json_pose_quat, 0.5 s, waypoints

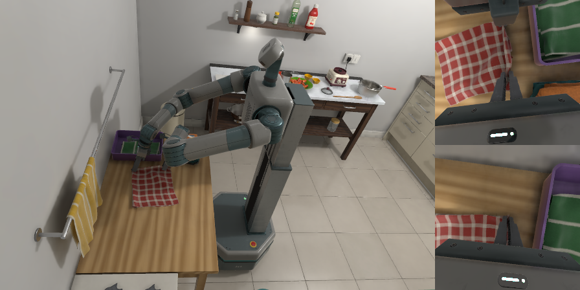R 713 59 22, 31 13 -94, 5 -99 -12, 5. L 547 55 42, 32 8 -94, 5 -100 -7, 10. Base. Camera 486 1224 1238, -14 -75 -65, -99 7 13
{"right": {"position": [0.713, 0.059, 0.022], "rotation": [0.065, -0.985, -0.017, -0.156], "gripper": 0.005}, "left": {"position": [0.547, 0.055, 0.042], "rotation": [0.040, -0.985, -0.019, -0.165], "gripper": 0.010}, "base": [0.000, 0.000, 0.000]}

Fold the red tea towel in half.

{"right": {"gripper": 0.007}, "left": {"position": [0.547, 0.057, 0.042], "gripper": 0.005}}
